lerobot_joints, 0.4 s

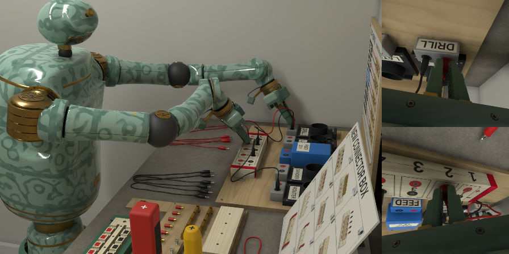R joints 90 -10 -80 65 72 -87 77, 606 156 61, 52 24 -82, -42 91 0, 9. L joints 87 32 -59 44 94 -73 5, 765 339 59, 54 -20 -82, 35 94 0, 10. Torso joints 241. Base. Camera 596 -1270 625, -11 93 -34, 99 10 -3
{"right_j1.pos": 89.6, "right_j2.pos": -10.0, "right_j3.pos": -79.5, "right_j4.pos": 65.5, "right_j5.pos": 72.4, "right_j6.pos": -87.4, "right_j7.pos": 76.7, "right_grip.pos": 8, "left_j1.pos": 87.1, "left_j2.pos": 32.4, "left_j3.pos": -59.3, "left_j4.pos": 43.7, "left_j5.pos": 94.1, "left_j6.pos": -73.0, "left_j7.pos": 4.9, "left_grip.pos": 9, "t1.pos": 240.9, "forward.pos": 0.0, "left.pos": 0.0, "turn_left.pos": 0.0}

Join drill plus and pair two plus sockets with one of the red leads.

{"right_j1.pos": 90.1, "right_j2.pos": -9.6, "right_j3.pos": -79.2, "right_j4.pos": 66.8, "right_j5.pos": 72.9, "right_j6.pos": -88.7, "right_j7.pos": 77.7, "right_grip.pos": 0, "left_j1.pos": 87.0, "left_j2.pos": 33.7, "left_j3.pos": -59.3, "left_j4.pos": 46.7, "left_j5.pos": 93.9, "left_j6.pos": -73.8, "left_j7.pos": 6.9, "left_grip.pos": 0, "t1.pos": 240.1, "forward.pos": 0.2, "left.pos": 0.1, "turn_left.pos": 0.0}
